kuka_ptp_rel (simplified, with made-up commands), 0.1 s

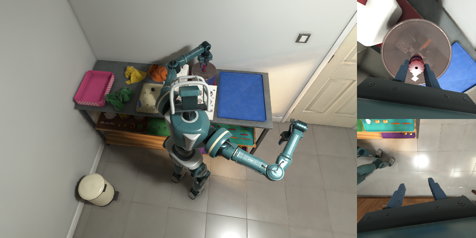R joints 83 80 -69 93 -90 104 -37, 409 -485 283, -1 1 -100, 76 -65 -1, 60. L joints 89 40 -80 53 84 -96 76, 597 367 237, 0 0 -100, 90 -44 0, 38. Torso joints 494. Base. Camera -463 -465 1578, 35 40 -85, 71 -71 -4

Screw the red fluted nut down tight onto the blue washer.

L: PTP_REL {A1 0.22, A2 -0.19, A3 -0.48, A4 -0.50, A5 0.44, A6 0.05, A7 -11.82}
L: GRIP(0.9)
